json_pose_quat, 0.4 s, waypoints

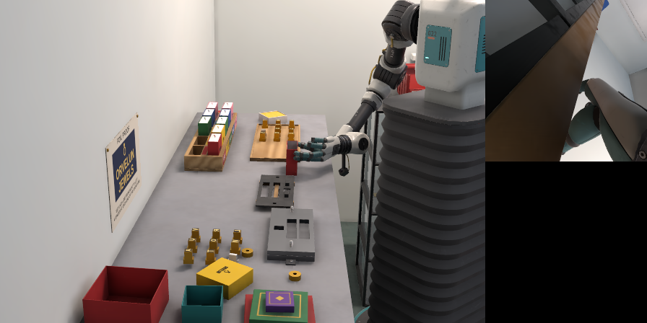R 273 -349 73, 76 -64 12, 65 76 -1, 96, tips 15 -12 123, 24 105 125, 7 106 126, -10 40 66, -22 40 59. Base. Camera 1570 1138 738, -55 -76 -34, -81 59 0
{"arm": {"position": [0.273, -0.349, 0.073], "rotation": [0.700, 0.226, 0.625, -0.261], "gripper": 0.096, "thumb": [0.015, -0.012, 0.123], "index": [0.024, 0.105, 0.125], "middle": [0.007, 0.106, 0.126], "ring": [-0.010, 0.040, 0.066], "little": [-0.022, 0.040, 0.059]}, "base": [0.000, 0.000, 0.000]}

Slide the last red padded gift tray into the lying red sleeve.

{"arm": {"position": [0.256, -0.336, 0.117], "rotation": [0.703, 0.227, 0.622, -0.261], "thumb": [0.016, -0.013, 0.123], "middle": [0.007, 0.107, 0.126], "little": [-0.021, 0.039, 0.060]}}
